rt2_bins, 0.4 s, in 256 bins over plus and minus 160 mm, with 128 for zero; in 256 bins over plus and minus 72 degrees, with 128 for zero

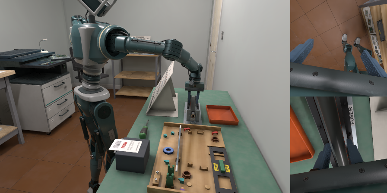R 448 -452 61, -1 -1 -100, -63 78 0, 37. L 367 327 268, 0 0 -100, 0 -100 0, 110. Base. Camera -510 -1179 532, 58 73 -35, 78 -62 -1

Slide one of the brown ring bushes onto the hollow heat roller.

0 128 128 130 128 128 128 177 128 128 128 128 128 128 0 128 128 128
